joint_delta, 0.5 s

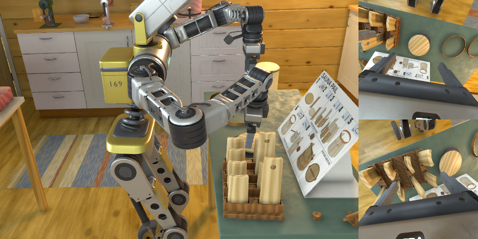R joints 86 64 -79 115 -76 88 -123, 379 -219 1007, -6 26 -96, 10 96 25, 110. L joints 110 14 -86 90 -70 99 -102, 404 3 1119, 0 0 -100, 0 100 0, 110. Torso joints 423. Base. Camera 230 -1203 1581, -7 88 -47, 100 5 -4

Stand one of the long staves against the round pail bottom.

R667422325469484508510500 L505500496499505497498500 B500500500
